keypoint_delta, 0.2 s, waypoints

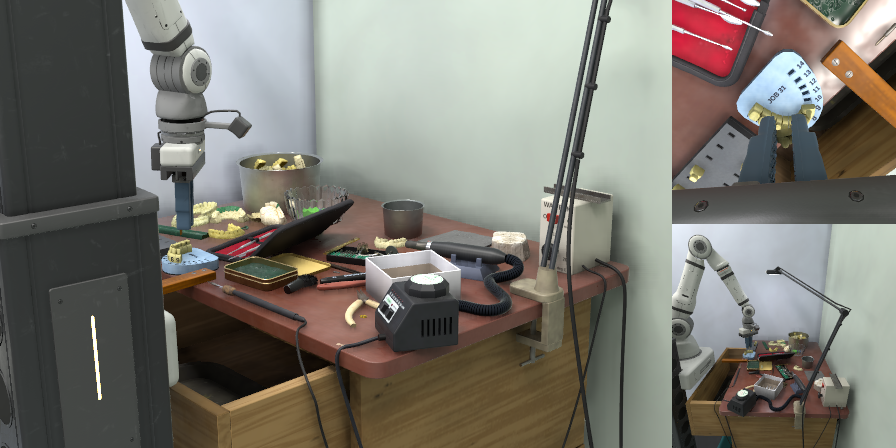R -233 394 1442, -4 100 0, -4 0 -100, 11. Base. Camera 469, -1 27 96, 100 2 0

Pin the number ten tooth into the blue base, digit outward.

R521510481497500489501500511 B500500500
